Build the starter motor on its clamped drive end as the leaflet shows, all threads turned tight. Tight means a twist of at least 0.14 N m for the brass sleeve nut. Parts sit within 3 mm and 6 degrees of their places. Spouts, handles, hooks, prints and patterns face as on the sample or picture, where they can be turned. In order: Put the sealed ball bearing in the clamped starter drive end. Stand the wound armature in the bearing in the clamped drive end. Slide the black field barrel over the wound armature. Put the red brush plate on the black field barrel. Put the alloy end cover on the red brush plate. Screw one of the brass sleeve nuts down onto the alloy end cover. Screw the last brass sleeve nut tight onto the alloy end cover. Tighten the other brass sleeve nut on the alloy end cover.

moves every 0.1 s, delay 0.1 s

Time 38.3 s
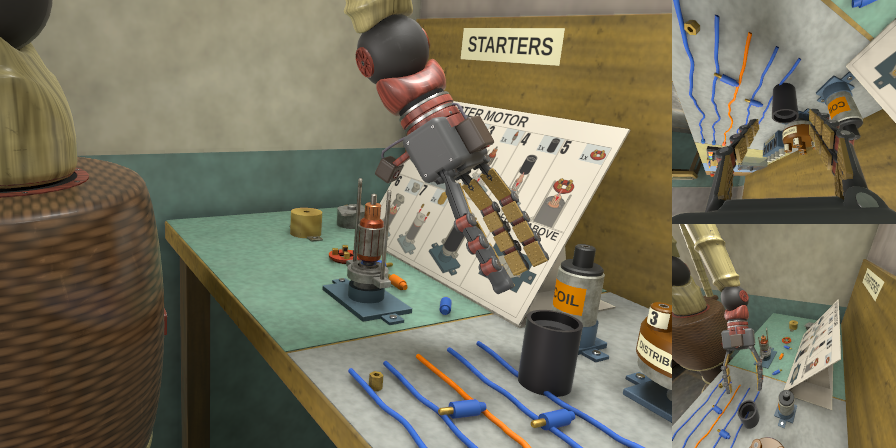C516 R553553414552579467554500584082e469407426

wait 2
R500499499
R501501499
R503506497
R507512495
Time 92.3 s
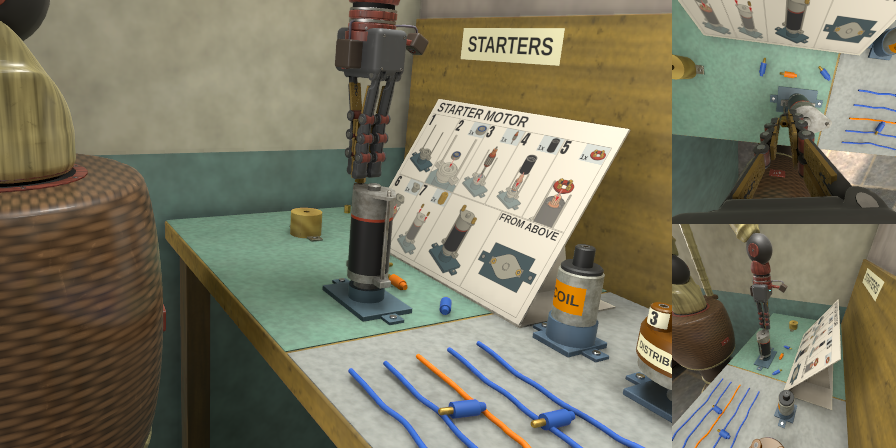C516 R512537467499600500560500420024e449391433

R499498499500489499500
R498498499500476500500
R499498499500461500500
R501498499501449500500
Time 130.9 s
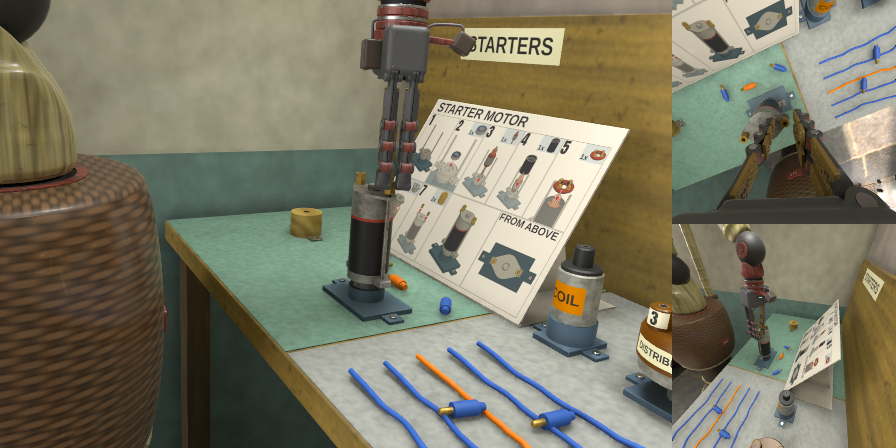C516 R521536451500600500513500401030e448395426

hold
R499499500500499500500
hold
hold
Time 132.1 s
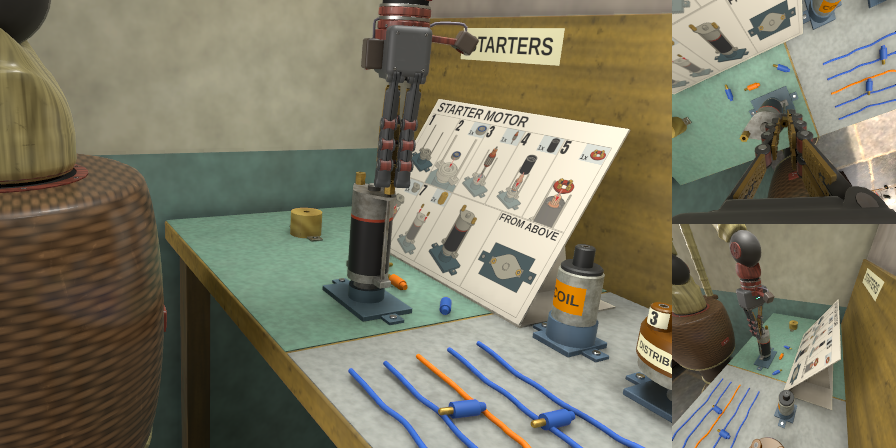C516 R521536451500600501514501401012e448395425

hold
hold
hold
hold
R499500499500511500500
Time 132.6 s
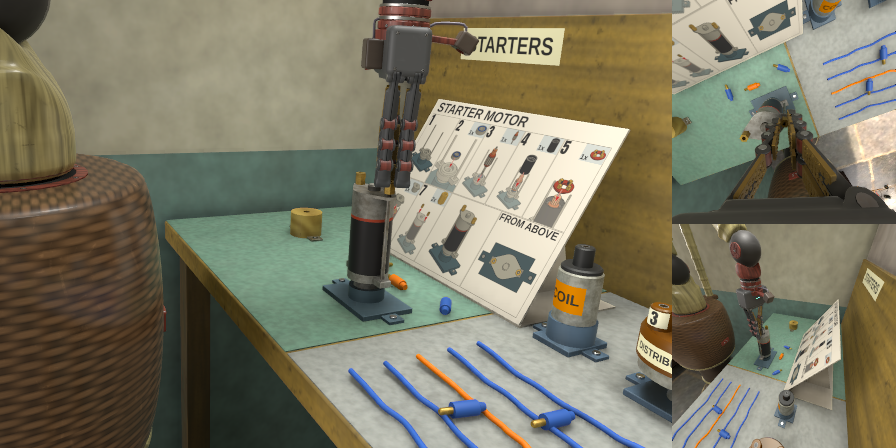C516 R521536451500600500514500401011e448395425

R499500499500524500500
R499500499500539500500
R499500499500549500500
R499500499500555500500
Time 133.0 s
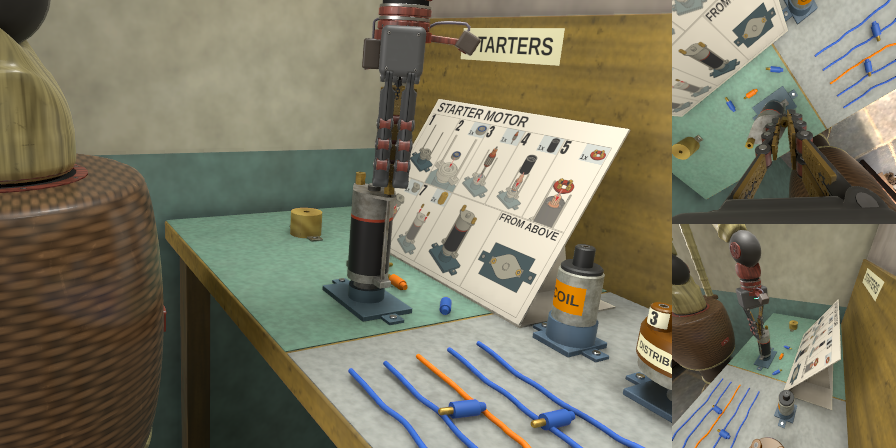C516 R521536451500600501475501403011e448395425

R499500499500556500500
R499500499500557501500
R499500499500557501500
R498500499500557500500
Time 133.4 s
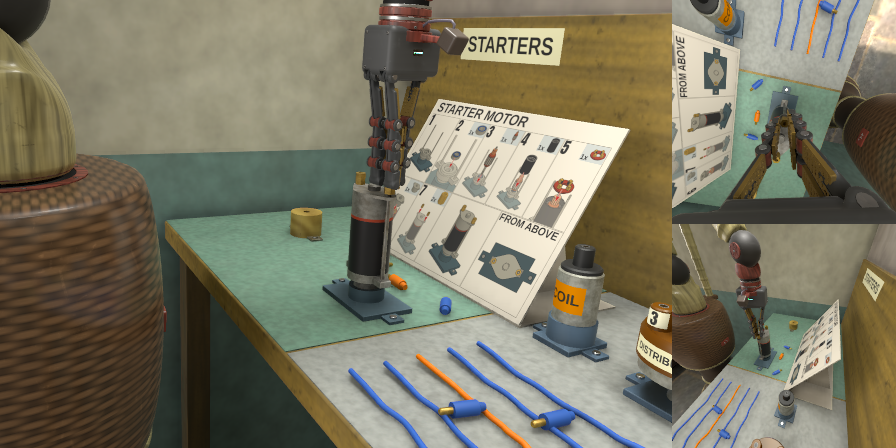C516 R521536451500600501409500458011e448395425

R498500499500557500500
R498500499500557501500
R498500499500556501500
R498500500500556501500
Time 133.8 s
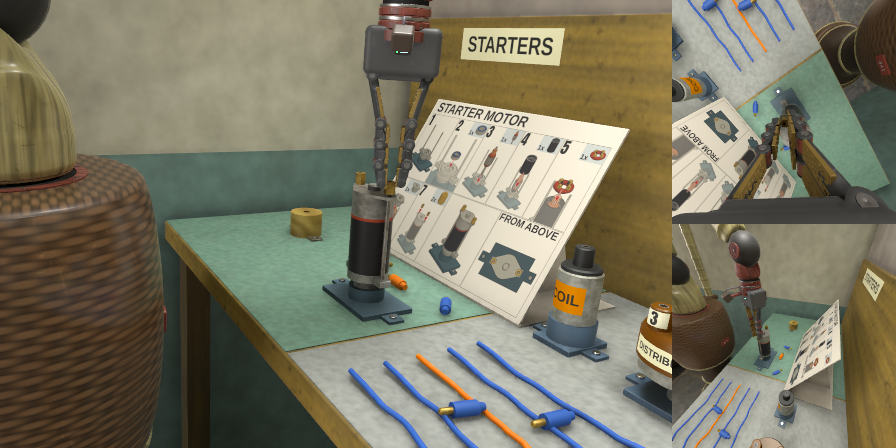C516 R521536450500600501403500526011e448395425

R498500500500557501500
R498500500500557501500
R498500500500557501500
R498500500500557501500
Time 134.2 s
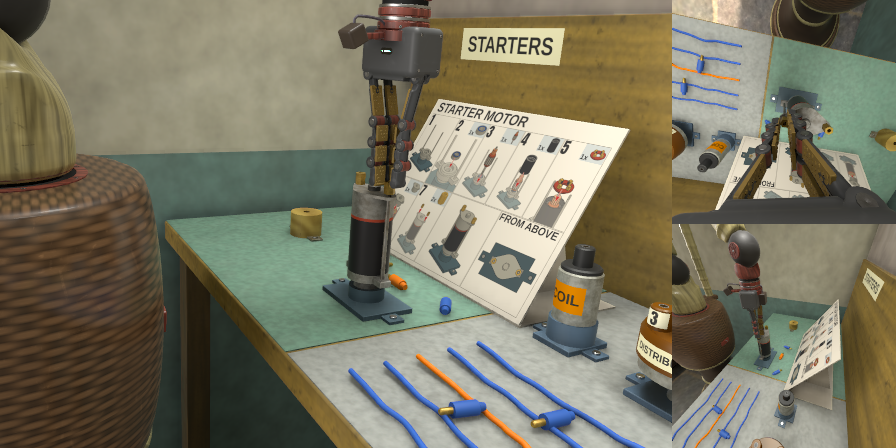C516 R521536450501600501450500587011e448395425

R498500501500557500500
R498500501500557500500
R498500501501556500500
R498500501501556500500
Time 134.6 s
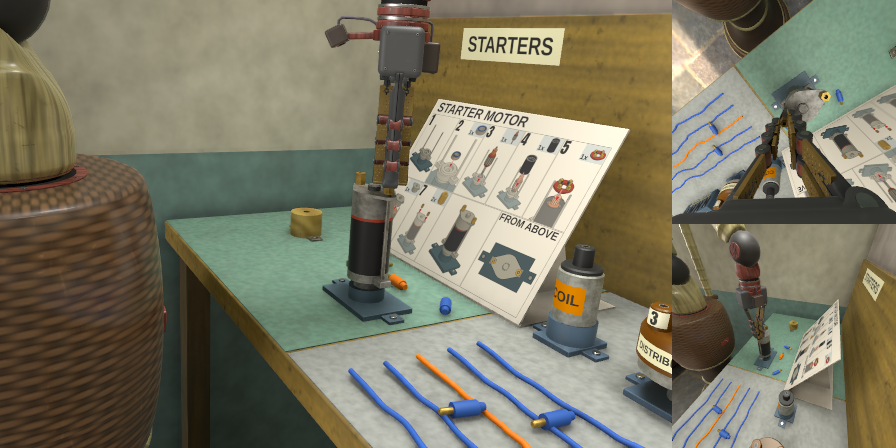C516 R521536450501600500536499593011e448395425

R499500501501557500500
R499500501500557500500
R499500501500557500500
R499500501501557500500
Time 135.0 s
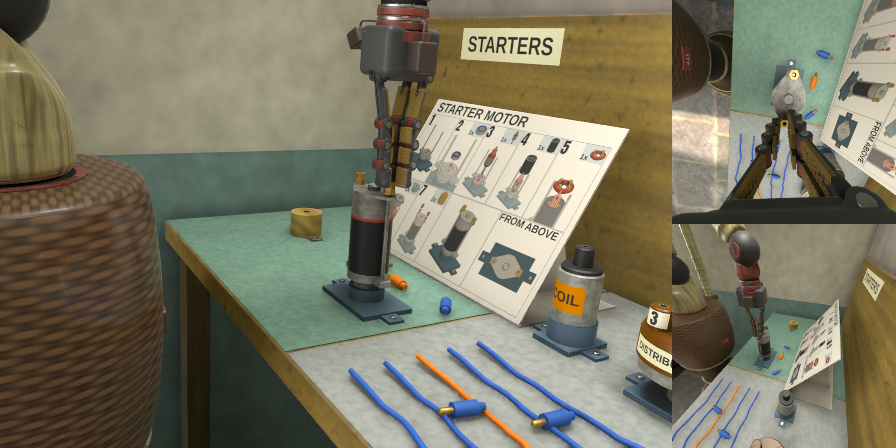C516 R521536450501600500587500549011e448395426

R499500501501557500500
R500500501500557500500
R500500501500556500500
R500500500500556500500
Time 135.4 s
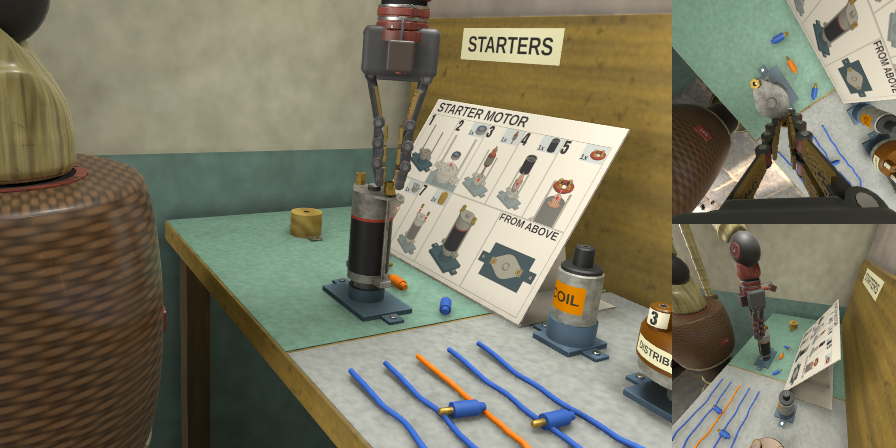C516 R521536451500600500593500463011e449395426

R500500500500555500500
R500500500500546500500
R500500500500534500500
R499500500500519500500
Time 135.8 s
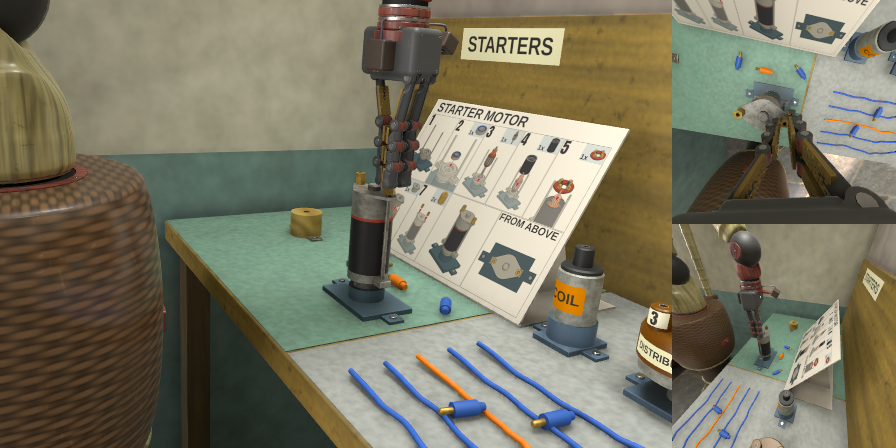C516 R521536451500600500553500415011e449395426

hold
hold
hold
R499500500500501500514
hold
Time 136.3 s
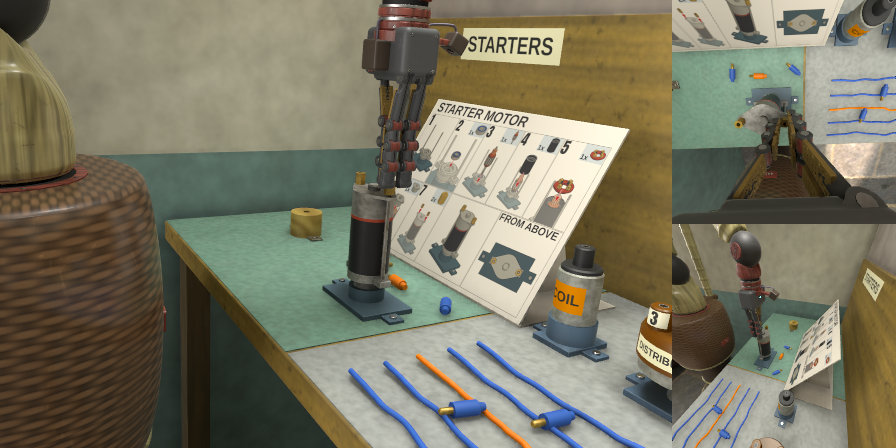C516 R521536451500600500547500412011e449395426

hold
hold
R500499499
R500498499500498500500
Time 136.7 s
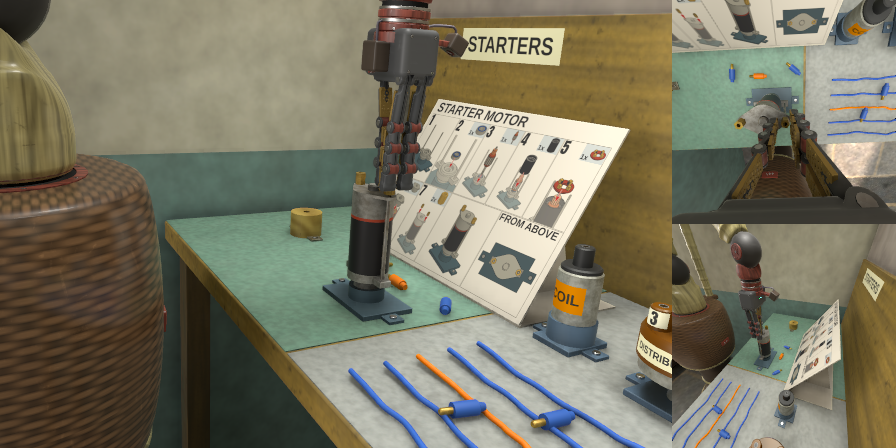C516 R521537451500600500546500411026e449395426

R499498499500489500500
R499499499501477500500
R499499498501462500500
R499498498500450499500
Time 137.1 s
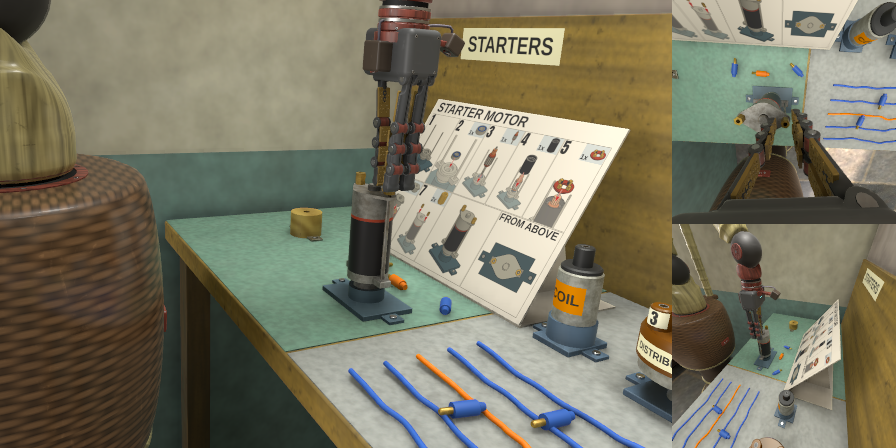C516 R521537451500600500571500429025e449395426

R499498498500444499500
R499498499500443500500
R499499499500443500500
R499499499500443500500
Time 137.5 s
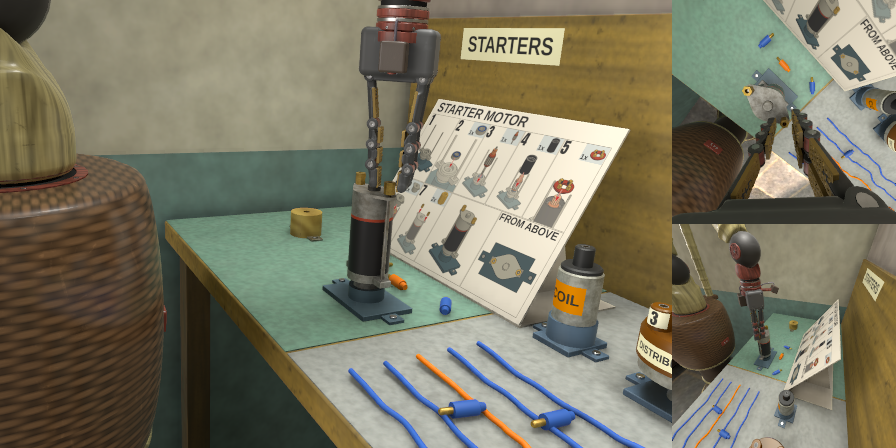C516 R521536451501600500600499501025e449395426

R499498498501443500500
R499498498500443500500
R500498498500443500500
R499499498500442500500
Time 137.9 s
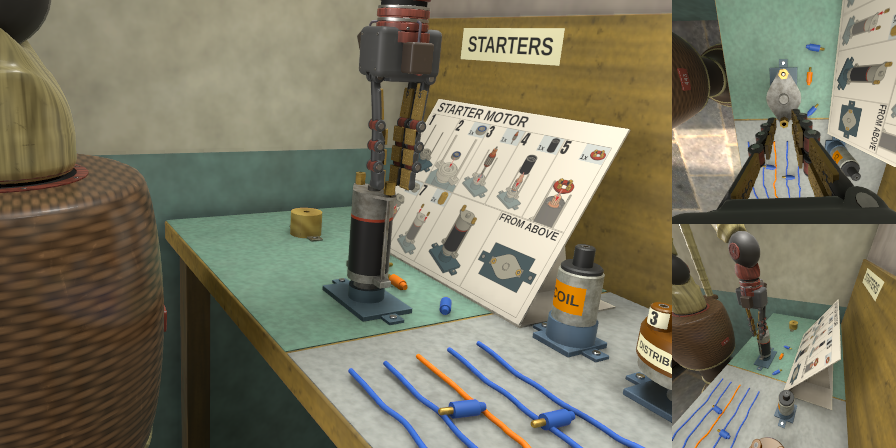C516 R521536450501600500575499566025e449394425

R500498499500442500500
R500498499500443500500
R500498499500443500500
R500499499500443500500
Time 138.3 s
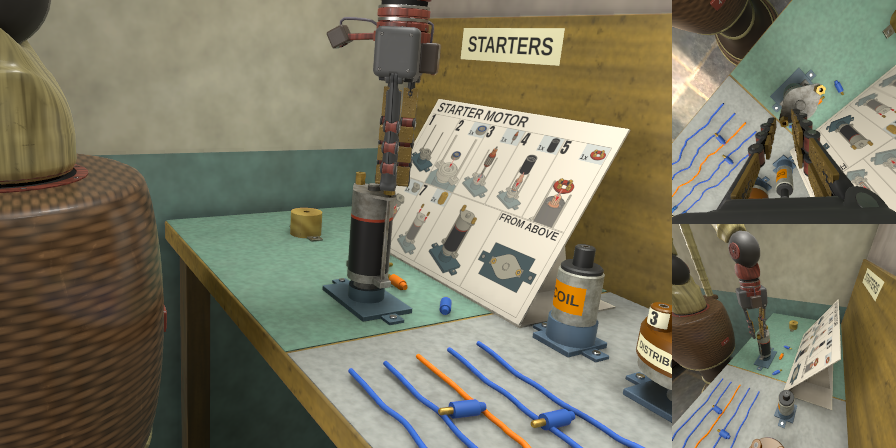C516 R521536450501600501504499600025e449394425

R500498499501443500500
R500498499501443500500
R500498499500443500500
R500499499500442499500
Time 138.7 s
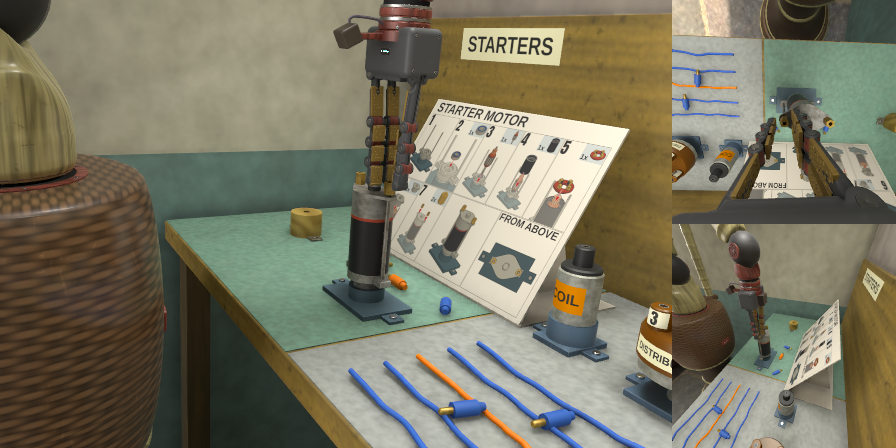C516 R521536450500600501431499572025e449394425

R500498500500442499500
R499498500500443500500
R499498500500443500500
R499499499500443500500
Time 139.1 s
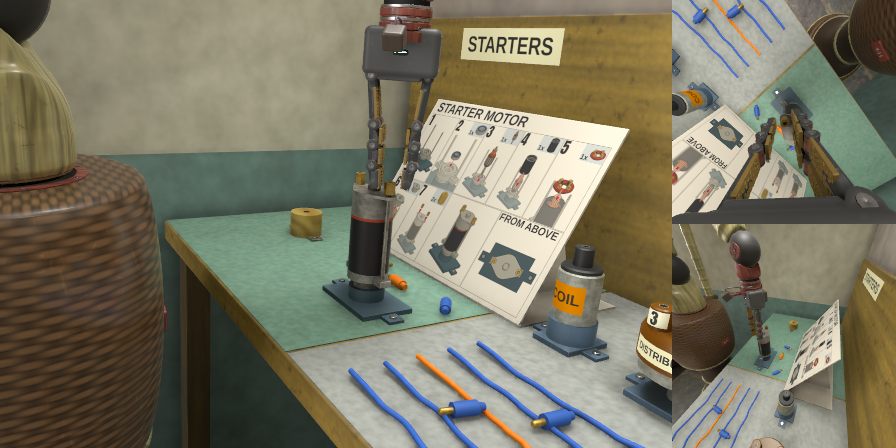C516 R521536450500600500400500499025e449395426

R500498499501443500500
R499498500501443500500
R499498500501443499500
R499498499500444499500e500503501
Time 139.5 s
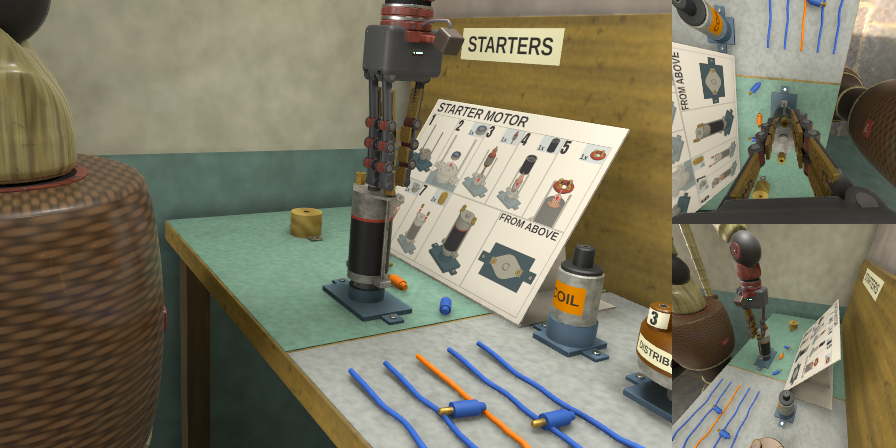C516 R521536451500600501431500427025e449394426

R499498499500454500500
R499499499500466500482
R499498499500481500500
R499499499500492500500
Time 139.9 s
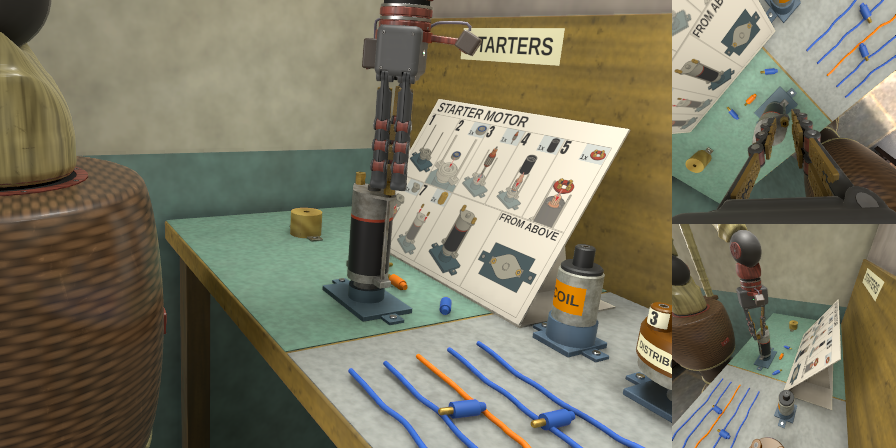C516 R521536451500600500485500401025e449395426

hold
hold
hold
R499498499500502500500
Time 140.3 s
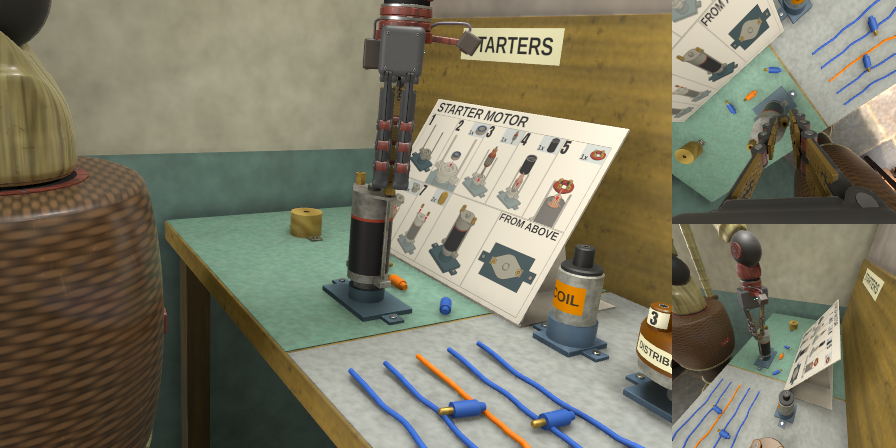C516 R521536450500600500487500401013e449395426

R499498500500512500500
R499498500500524500500
R499498500500539500500
R499498499500550500500
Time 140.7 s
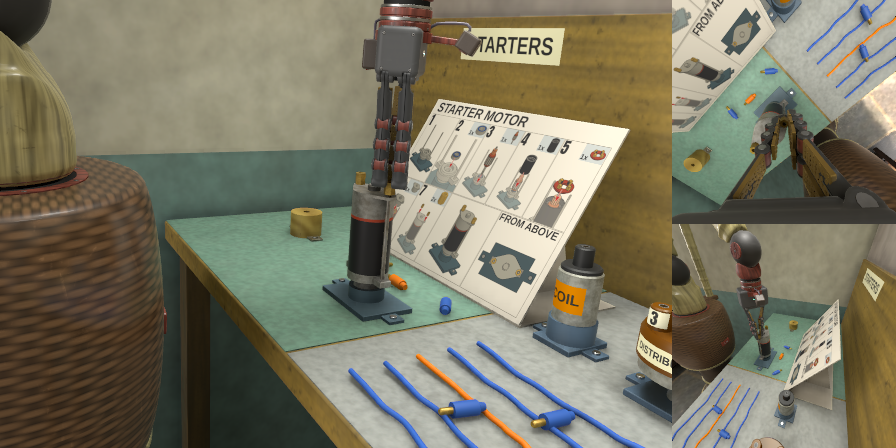C516 R521536450500600500465500406012e449395426

R499498499500556500500
R499498499500557500500
R499498499500557500500
R499498500500558500500
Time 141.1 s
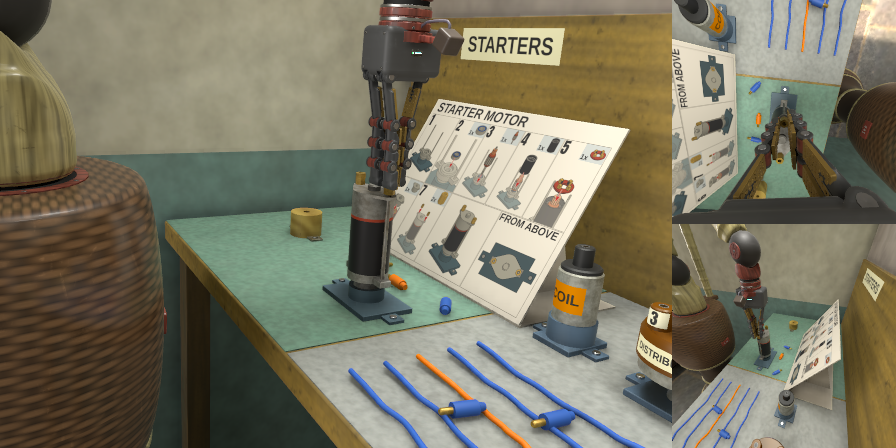C516 R521536450500600501409500458012e449395425

R499498500500558500500
R499498500500557500500
R499498500500557501500
R499498500500557501500
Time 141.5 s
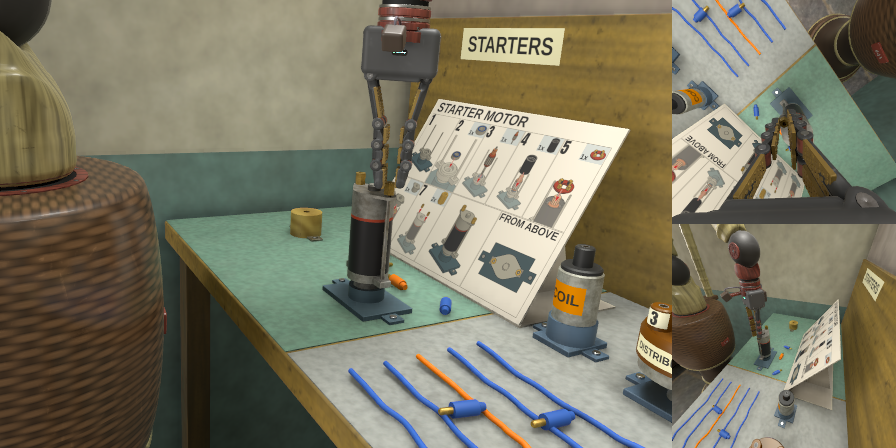C516 R521536450500600501407500537012e449395425

R499498500500557500500
R499498500500557500500
R499498500500558500500
R499498500500558500500
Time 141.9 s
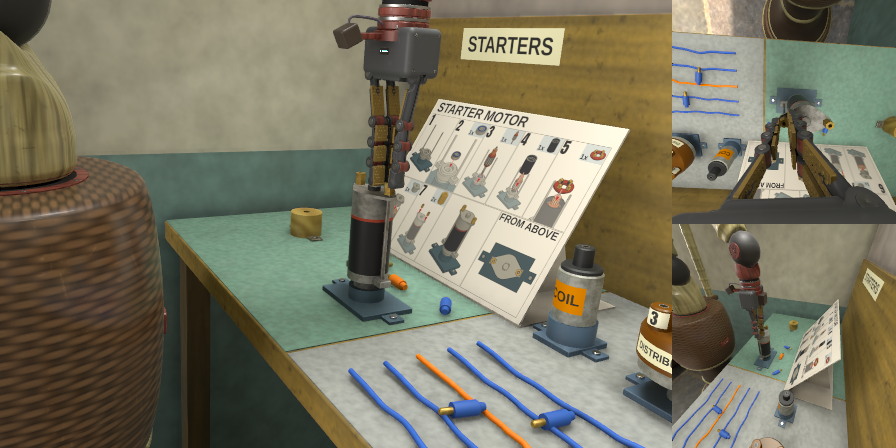C516 R521536450500600501462499593012e449395425

R499498500500557500500
R499498500500557500500
R499498500500557500500
R499498500500557500500
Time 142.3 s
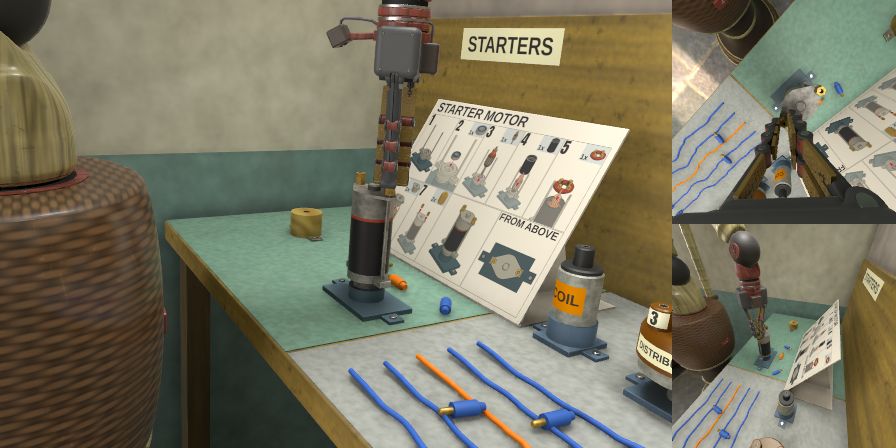C516 R521536450500600501550499587012e449394425

R499498500500557500500
R499498500500558500500
R499498500500558500500
R499498500500557500500
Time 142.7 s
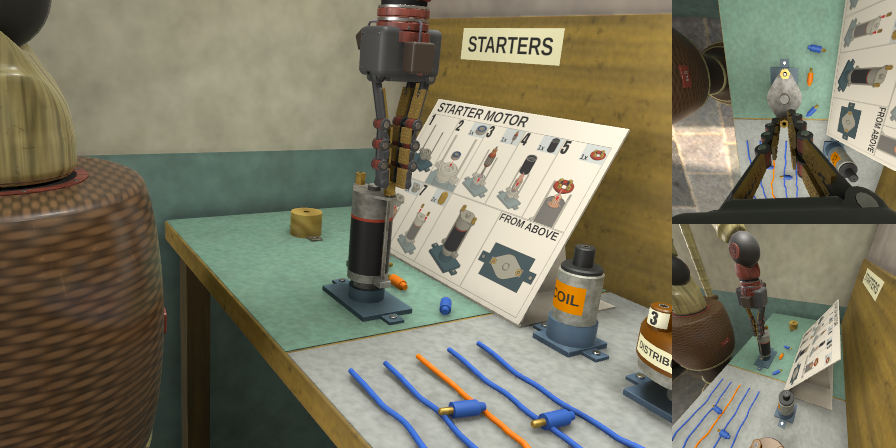C516 R521536451501600501594499533012e448394426

R500498500500557501500
R500498500500557501500
R500498500500558500500
R500498500500556500500
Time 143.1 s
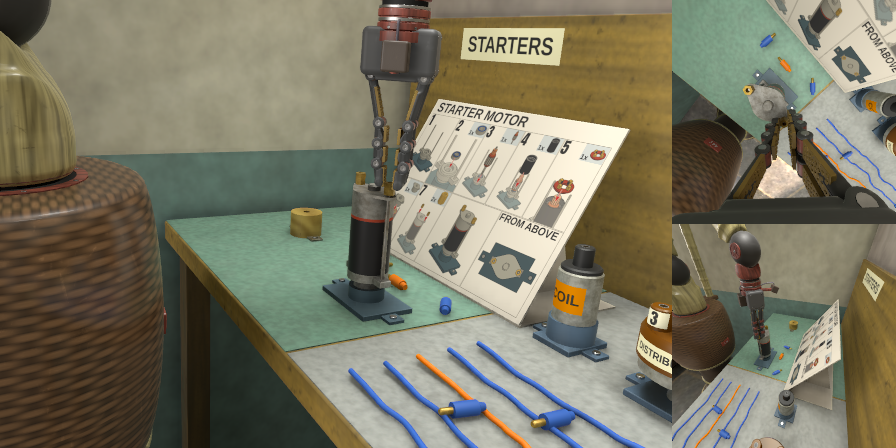C516 R521536451500600500589500455012e449394426

R500498500500546500500
R499498500500534500500
R499498500500519500500
hold
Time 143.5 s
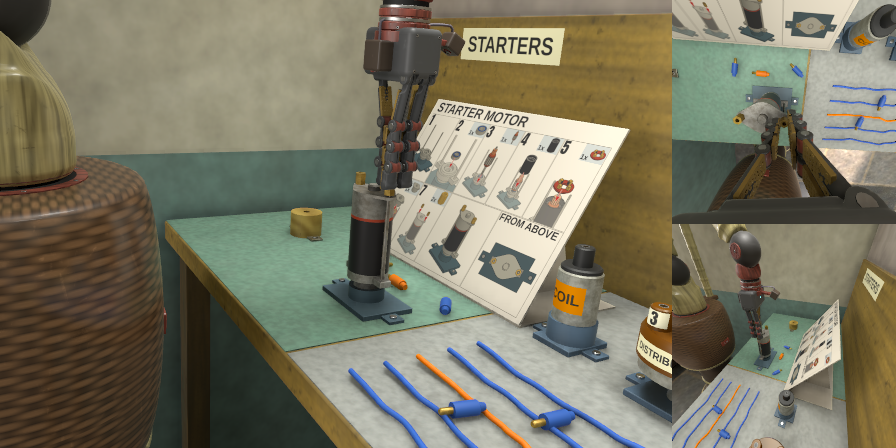C516 R521536451500600500549500413012e449395426

hold
hold
R499498500500500500513
hold
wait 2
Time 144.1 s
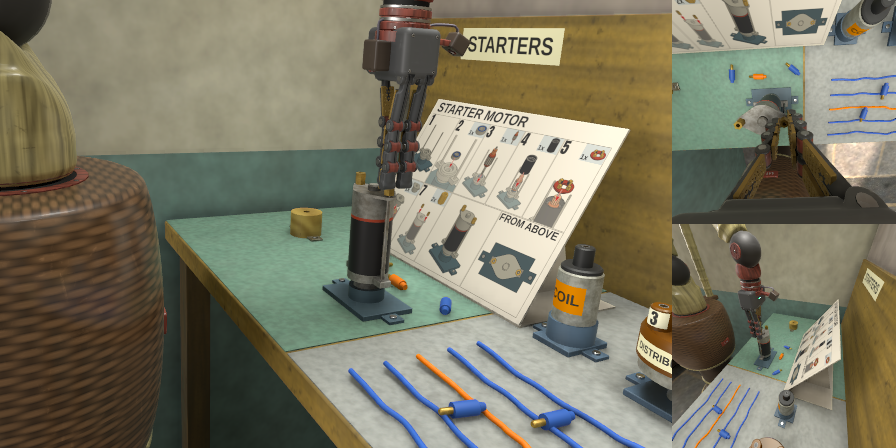C516 R521536451500600500546500411014e449395426

hold
R499499499500498500500
R499499499500489500500
R499499499500476500500
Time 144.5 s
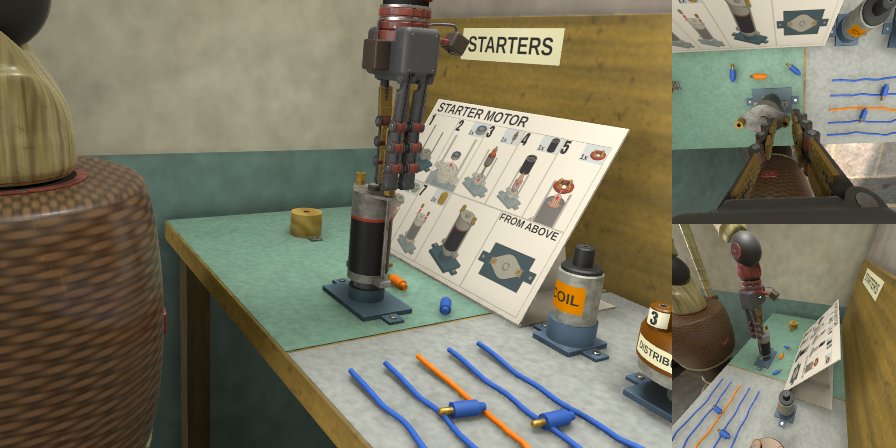C516 R521536451500600500555500416025e449395426

R499499499500461500500
R499499499501450500500
R499498499501444500500
R499498498500443499500
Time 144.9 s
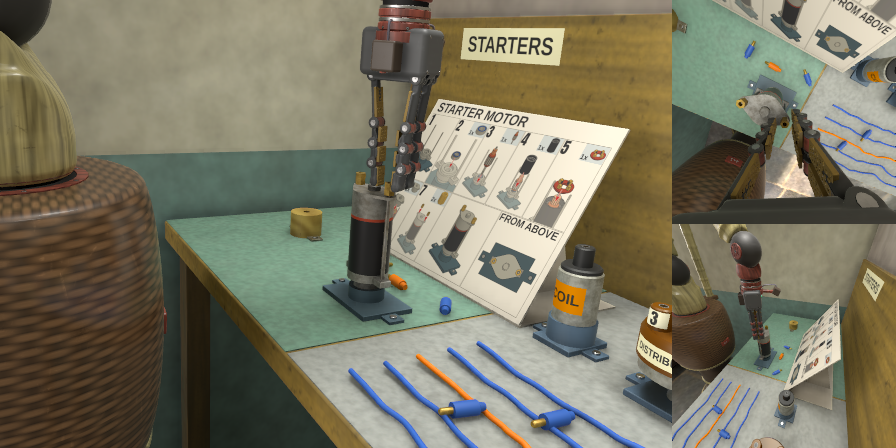C516 R521536451500600500596500472025e449394426

R499498498500442499500
R498499499500442500500
R499499499500443500500
R499499498500443500500
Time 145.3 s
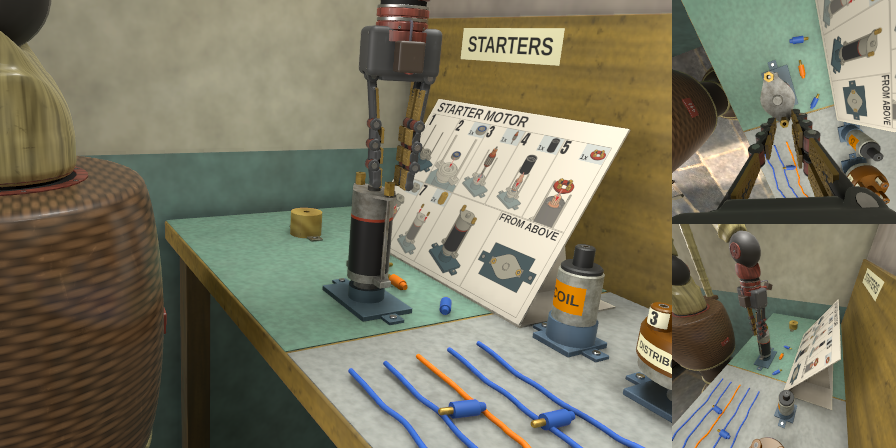C516 R521536451501600500587499550025e449394426

R499498498501442500500
R499498498501442500500
R499498498500443500500
R500499498500443500500
